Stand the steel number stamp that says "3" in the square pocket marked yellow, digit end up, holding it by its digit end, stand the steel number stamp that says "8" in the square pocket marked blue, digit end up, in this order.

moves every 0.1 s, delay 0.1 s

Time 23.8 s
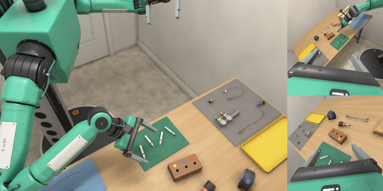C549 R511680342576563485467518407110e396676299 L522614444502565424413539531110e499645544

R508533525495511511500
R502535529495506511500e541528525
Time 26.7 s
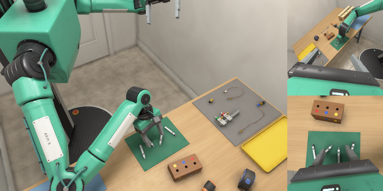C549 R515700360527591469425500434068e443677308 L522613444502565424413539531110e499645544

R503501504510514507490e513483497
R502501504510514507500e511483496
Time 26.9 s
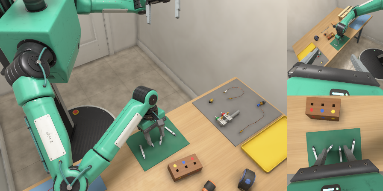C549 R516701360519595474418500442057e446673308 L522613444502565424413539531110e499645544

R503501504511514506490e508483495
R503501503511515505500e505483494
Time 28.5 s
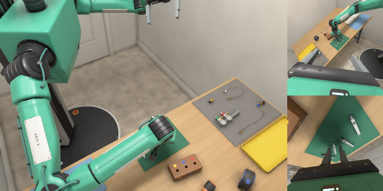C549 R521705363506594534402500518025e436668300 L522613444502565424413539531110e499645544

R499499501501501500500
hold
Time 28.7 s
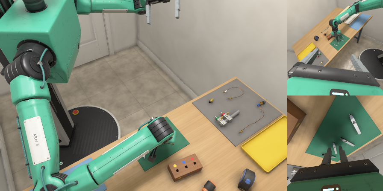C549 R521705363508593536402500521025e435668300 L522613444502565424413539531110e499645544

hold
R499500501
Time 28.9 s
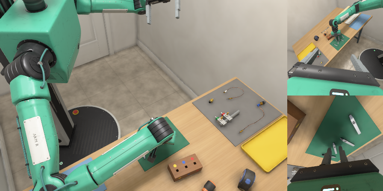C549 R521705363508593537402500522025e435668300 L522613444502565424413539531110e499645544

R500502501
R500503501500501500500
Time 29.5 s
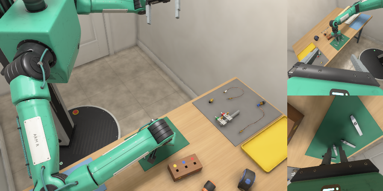C549 R521708363508593537403499522025e435669300 L522613444502565424413539531110e499645544

R499503501
R499502501
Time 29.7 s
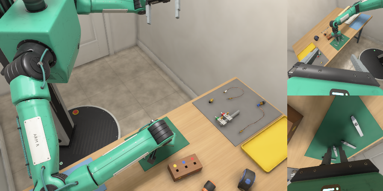C549 R521709363508593537403499522025e435669301 L522613444502565424413539531110e499645544

R499502501
R499499501
hold
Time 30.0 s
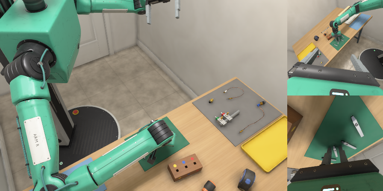C549 R521709363508593537403500522025e435669301 L522613444502565424413539531110e499645544

hold
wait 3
R499499501500500500475
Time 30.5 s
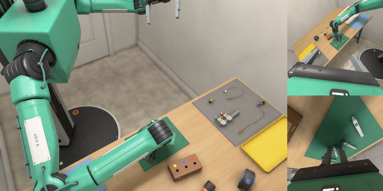C549 R521709363508593537403499522025e435669301 L522613444502565424413539531110e499645544

hold
hold
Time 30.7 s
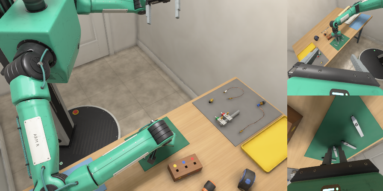C549 R521709363508593537403499522011e435669301 L522613444502565424413539531110e499645544

hold
hold
R499497500499500499500
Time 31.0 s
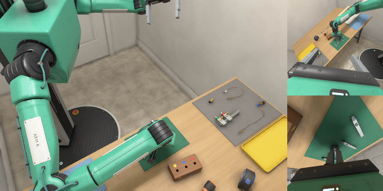C549 R521709363508593537403499522007e435669301 L522613444502565424413539531110e499645544

R500495500498500500500
R501489497495498501500
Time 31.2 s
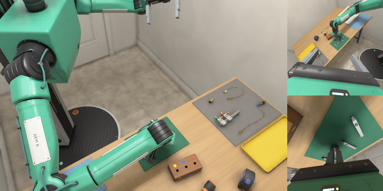C549 R521709363508593536403500522007e435669300 L522613444502565424413539531110e499645544

R502485494491497501500
R504482491487495502500
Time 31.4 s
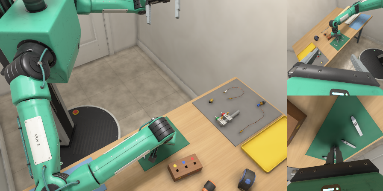C549 R522706362507594532402500521007e436669301 L522613444502565424413539531110e499645544

R505480489484494503500
R505480487482493503500
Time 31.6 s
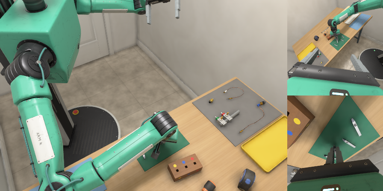C549 R523703360504597523401500517007e440667301 L522613444502565424413539531110e499645544

R505481485481493502500
R505482484482493501500e522484505
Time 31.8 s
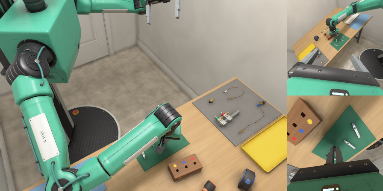C549 R524699357501600510401500512007e445665303 L522614444502565424413539531110e499645544

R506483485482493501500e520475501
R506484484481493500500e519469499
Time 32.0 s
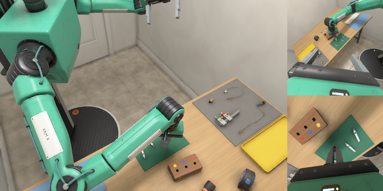C549 R525695354500600497400500507007e449662304 L522613444502565424413539531110e499645544

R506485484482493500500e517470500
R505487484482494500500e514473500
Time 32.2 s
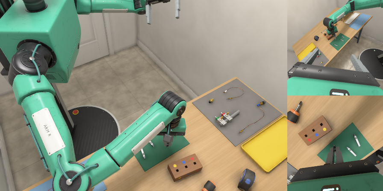C549 R527692350500599483400500502007e453655303 L522614444502565424413539531110e499645544

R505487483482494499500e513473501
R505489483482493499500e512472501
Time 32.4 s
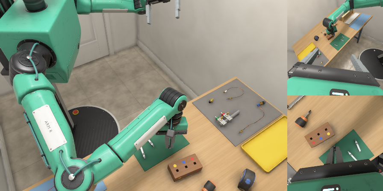C549 R528690347501596471400500497003e456649303 L522613444502565424413539531110e499645544

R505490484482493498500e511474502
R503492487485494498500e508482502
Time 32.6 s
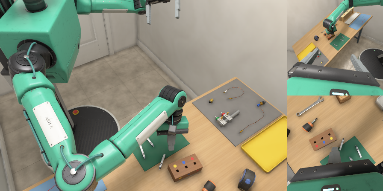C549 R529688343503591459400500492000e458643303 L522614444502565424413539531110e499645544

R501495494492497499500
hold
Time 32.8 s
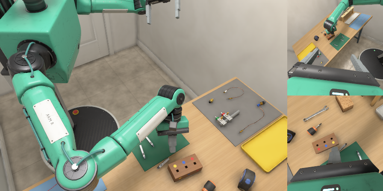C549 R530686340506586450401500488000e460639303 L522614444502565424413539531110e499645544

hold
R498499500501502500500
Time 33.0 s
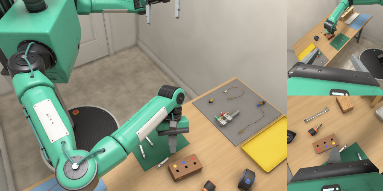C549 R530686340506586449401500488000e460638303 L522613444502565424413539531110e499645544

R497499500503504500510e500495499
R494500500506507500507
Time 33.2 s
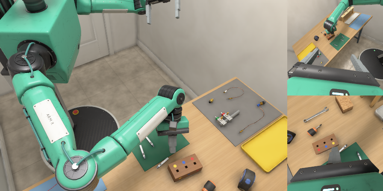C549 R530686340505587450400500490000e460639303 L522613444502565424413539531110e499645544

R492501500509510500500
R491503499511513500504
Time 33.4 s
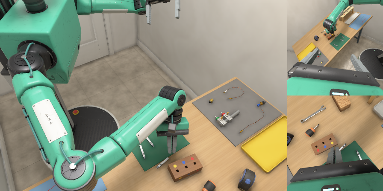C549 R529687340503588453400501494004e459637302 L522614444502565424413539531110e499646544

R491504498512514500506
R491506498512515499500
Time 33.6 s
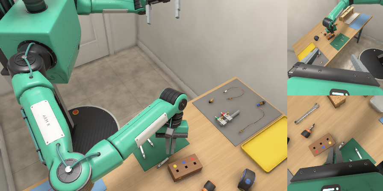C549 R527688340498593462400501506010e457638301 L522613444502565424413539531110e499646544

R491508499512515499503
R491509499512514498500
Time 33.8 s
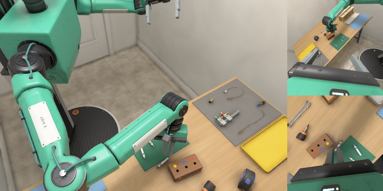C549 R525689339496596471401500517013e454639299 L522613444502565424413539531110e499646544

R491510499512514497503
R492511499512515496500
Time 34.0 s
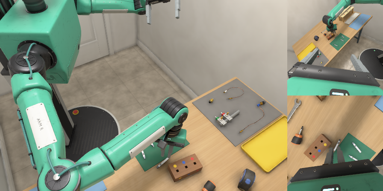C549 R523692339495598480404500527016e451639298 L522613444502565424413539531110e499646544

R492512499512515496500
R493512499512514495500
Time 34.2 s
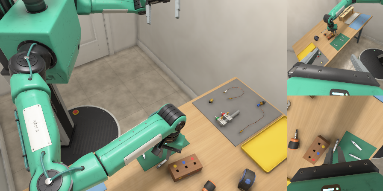C549 R522694338496599489407500538016e446640296 L522613444502565424413539531110e499646544

R494512499511514494503
R494512499511514494500
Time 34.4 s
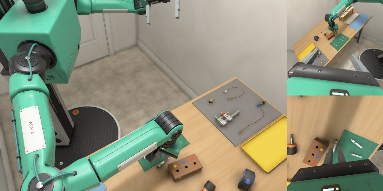C549 R521697338499600498412500547019e442640294 L522613444502565424413539531110e499646544

R494512499510514494500
R496512499510515493500
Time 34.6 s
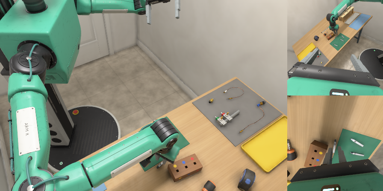C549 R520700337503600505417500556019e437640292 L522613444502565424413539531110e499646544

R497511500510515492500
R497509500509513492500
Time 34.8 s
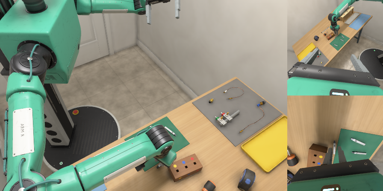C549 R519703337510599512424500565019e432640290 L522613444502565424413539531110e499646544

R497507500507511493500
R498505500505508495500
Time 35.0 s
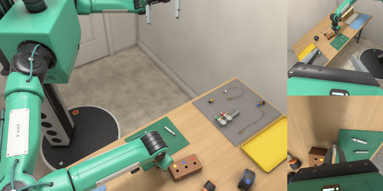C549 R519705337517597516430500571019e427639289 L522613444502565424413539531110e499646544

R499502500503505497500
R500500501502503498500
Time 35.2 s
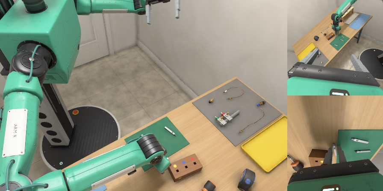C549 R519706337521596518434500575019e424639288 L522613444502565424413539531110e499646544

hold
hold
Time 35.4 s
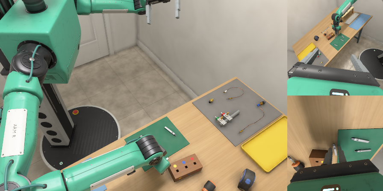C549 R519706337522596519435500576019e423638288 L522613444502565424413539531110e499646544

hold
R500500500499501500500
R502500501499503500500
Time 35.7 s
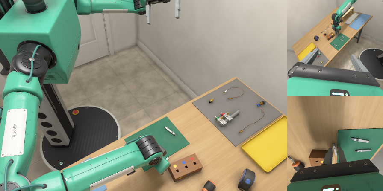C549 R519706336522596519436500576019e423638288 L522613444502565424413539531110e499646544

R503501501500503500500
R502503501
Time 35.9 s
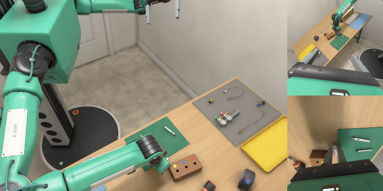C549 R520707337523596518437500578019e424639288 L522613444502565424413539531110e499646544

R500504501
R499504501
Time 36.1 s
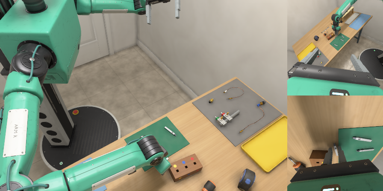C549 R520708336523596518438500578019e424639288 L522613444502565424413539531110e499646544

R499503501
R499502501
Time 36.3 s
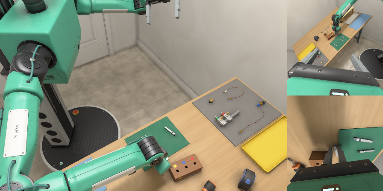C549 R520709336523596518438500578019e424639288 L522613444502565424413539531110e499646544

R499502501
R499502501
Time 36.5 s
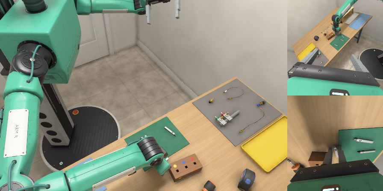C549 R520709336523596518438500578019e424640288 L522613444502565424413539531110e499646544

R499499501
hold
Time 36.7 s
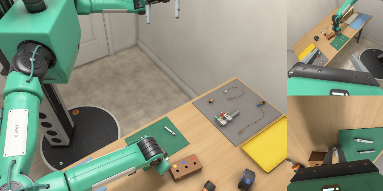C549 R520709336523596518438500578019e424640288 L522613444502565424413539531110e499646544

hold
hold
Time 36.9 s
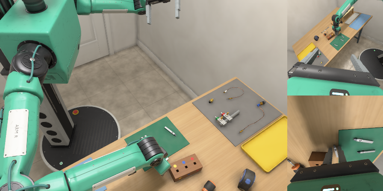C549 R520709336523596518438500578019e424640288 L522613444502565424413539531110e499646544

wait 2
R499499501500500500481
hold
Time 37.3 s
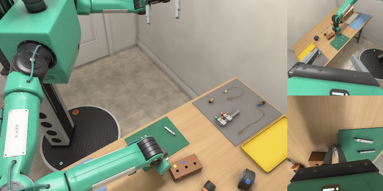C549 R520709336523596518438500578019e424640288 L522613444502565424413539531110e499646544

hold
hold
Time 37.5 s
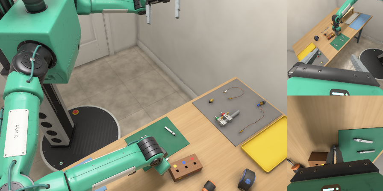C549 R520709337523596519438500578007e424640288 L522613444502565424413539531110e499646544

R500497500
R500494500
R500487501
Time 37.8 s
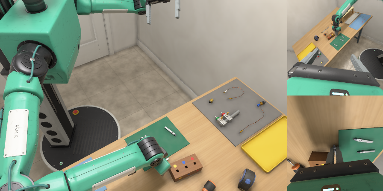C549 R520709336523596518438500578007e424640288 L522613444502565424413539531110e499646544

R499480501499500500500
R499475500498498502500
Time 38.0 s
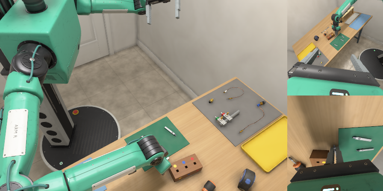C549 R520706336523596518438500578007e424639288 L522613443502565424413539531110e499646544

R501475499496496504500
R503478497494493506500
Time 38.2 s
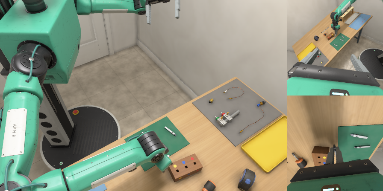C549 R520701336521596517437500577007e424638288 L522613444502565424413539531110e499646544

R504481496491490509500
R505483495489488510500
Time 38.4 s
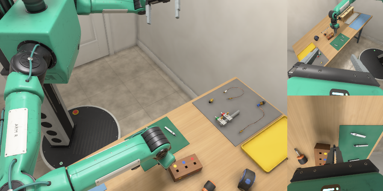C549 R521696335515598513432500573007e427638289 L522613444502565424413539531110e499646544

R505484495488487510500
R505485496487487510500
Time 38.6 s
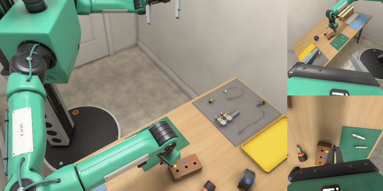C549 R522693334506600507426500567007e433639290 L522614444502565424413539531110e499646544

R505486496487488509500
R505487497486488509500
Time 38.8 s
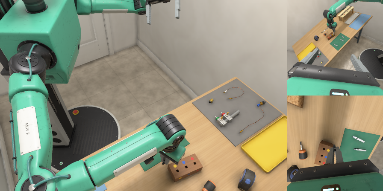C549 R523690333499600498420500560007e439640292 L522613444502565424413539531110e499646544

R506489497486487508500
R506490498486487507500
